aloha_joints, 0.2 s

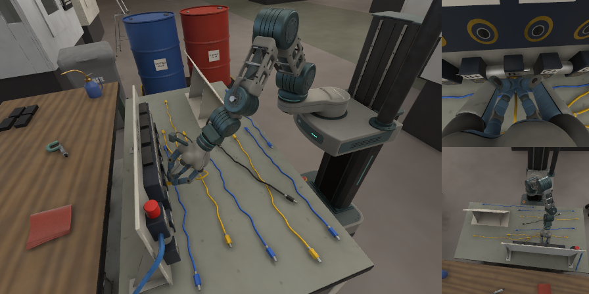R joints 10 -42 35 110 24 -5 163, 739 135 98, 72 -3 -69, -52 -69 -51, 1, tips 0 -6 157, 10 0 158, 0 14 160, -15 0 160. Torso joints 583. Base. Camera 692 653 632, -18 -74 -65, -96 28 -6
[0.173, -0.737, 0.611, 1.924, 0.425, -0.092, 2.844, 0.00, 0.000, -0.006, 0.157, 0.010, 0.000, 0.158, 0.000, 0.014, 0.160, -0.015, 0.000, 0.160, 0.583, 0.000, 0.000, 0.000]

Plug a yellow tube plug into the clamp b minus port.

[0.174, -0.737, 0.616, 1.922, 0.433, -0.111, 2.848, 0.00, 0.000, 0.020, 0.139, -0.029, 0.000, 0.127, 0.000, -0.030, 0.126, 0.030, 0.000, 0.126, 0.583, 0.000, 0.000, 0.000]
